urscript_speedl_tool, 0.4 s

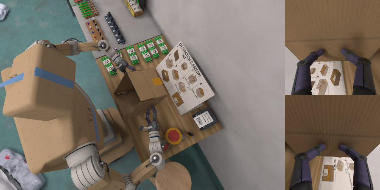R 87 963 272, -11 15 98, 37 -91 18, 34, tips 0 -27 145, 0 24 144. L -10 964 478, 68 15 -72, -37 91 -17, 45, tips 0 31 146, 0 -30 147. Base. Camera 1133, 4 94 35, 100 -4 0

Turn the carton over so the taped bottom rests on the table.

speedl(in_tool([-0.017, -0.033, 0.003, 0.37, 0.01, 0.95]), a=5) # right
rq_move(167) # right
set_thumb([0.000, 0.000, 0.000]) # right
set_index([0.000, 0.000, 0.000]) # right
speedl(in_tool([-0.010, 0.035, 0.006, -0.34, -0.03, -0.98]), a=5) # left
rq_move(162) # left
set_thumb([0.000, 0.000, 0.000]) # left
set_index([0.000, -0.003, 0.001]) # left
set_base([0.000, 0.000, 0.000])
